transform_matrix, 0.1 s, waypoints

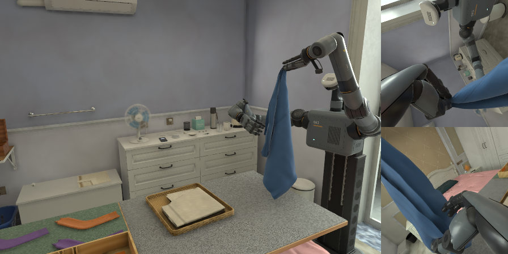R 547 -129 1211, -49 78 -38, 85 53 -1, 64, tips 17 7 123, 27 87 125, 6 87 125, -16 87 121. L 528 2 1526, 32 -88 -34, 94 34 0, 0, tips 16 -33 122, 23 -47 124, 6 -45 124, -13 -48 121. Base. Camera 1615 845 1541, -51 -83 -22, -85 53 -3
right matrix: -0.194 0.847 -0.495 0.547 0.322 0.532 0.783 -0.129 0.927 -0.007 -0.376 1.211; gripper: 0.064; thumb: 0.017 0.007 0.123; index: 0.027 0.087 0.125; middle: 0.006 0.087 0.125; ring: -0.016 0.087 0.121
left matrix: -0.120 0.940 0.320 0.528 0.321 0.342 -0.883 0.002 -0.940 -0.003 -0.343 1.526; gripper: 0.000; thumb: 0.016 -0.033 0.122; index: 0.023 -0.047 0.124; middle: 0.006 -0.045 0.124; ring: -0.013 -0.048 0.121
base: 0.000 0.000 0.000

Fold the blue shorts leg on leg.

right matrix: -0.191 0.850 -0.491 0.531 0.326 0.527 0.785 -0.102 0.926 -0.010 -0.378 1.203; thumb: 0.017 0.006 0.123
left matrix: -0.125 0.937 0.327 0.527 0.318 0.350 -0.881 0.001 -0.940 -0.006 -0.342 1.526; thumb: 0.020 -0.064 0.109; index: 0.022 -0.028 0.115; middle: 0.006 -0.037 0.118; ring: -0.012 -0.048 0.121
